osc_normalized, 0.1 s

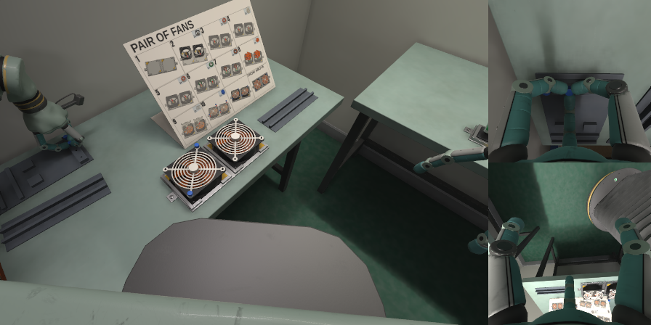R 297 -355 195, 0 0 -100, -24 97 0, 142, tips 0 -82 147, 71 41 147, -71 41 147. L 491 556 14, 0 0 -100, -16 -99 0, 8, tips 0 11 132, 11 -6 132, -11 -6 132. Base. Camera 97 7 543, 57 5 -82, 8 -100 0

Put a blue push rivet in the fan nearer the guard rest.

[0.000, 0.000, 0.000, 0.000, 0.000, 0.000, -1.00, 0.000, 0.000, 0.000, 0.000, 0.000, 0.000, 0.000, 0.000, 0.000, 0.000, 0.000, 0.031, 0.000, 0.000, 0.000, 1.00, 0.000, 0.000, 0.000, 0.000, 0.000, 0.000, 0.000, 0.000, 0.000, 0.000, 0.000, 0.000]
